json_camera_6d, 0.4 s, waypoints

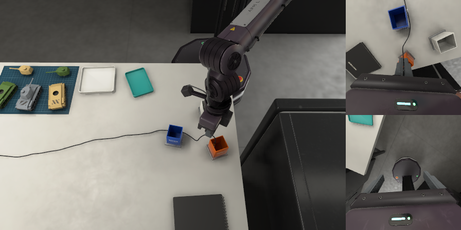R -43 -510 955, 0 49 87, -57 -72 40, 110. L 111 52 815, -4 60 80, 49 -69 54, 2. Camera 845, 0 -49 -87
{"right": {"position": [-0.043, -0.510, 0.955], "rotation": [-0.822, 0.497, -0.276, -0.569, -0.718, 0.401], "gripper": 0.110}, "left": {"position": [0.111, 0.052, 0.815], "rotation": [-0.869, -0.413, 0.272, 0.493, -0.685, 0.536], "gripper": 0.002}}

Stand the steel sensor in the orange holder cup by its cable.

{"right": {"position": [-0.043, -0.510, 0.955], "rotation": [-0.822, 0.497, -0.277, -0.569, -0.717, 0.402], "gripper": 0.110}, "left": {"position": [0.109, 0.056, 0.823], "rotation": [-0.869, -0.414, 0.271, 0.493, -0.684, 0.537], "gripper": 0.000}}
